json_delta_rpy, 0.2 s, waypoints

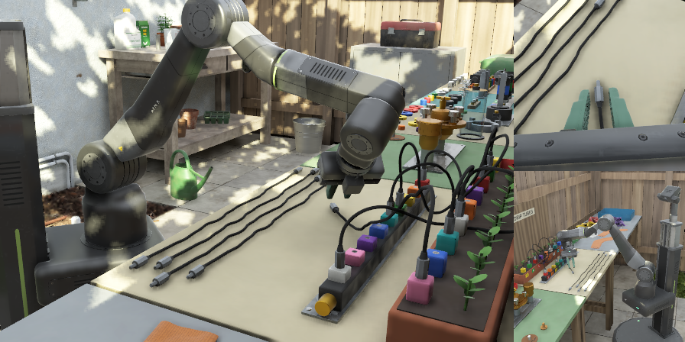R 439 -374 47, 19 67 -71, 96 -28 0, 24. Base. Camera -136 -1300 405, 38 88 -28, 92 -39 1

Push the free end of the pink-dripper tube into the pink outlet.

{"arm": {"position": {"x": 0.9, "y": 2.4, "z": -6.8}, "rotation": {"roll": 0.0, "pitch": -0.2, "yaw": -0.1}}, "base": {"forward": 0.5, "left": 0.4, "turn_left": 0.0}}
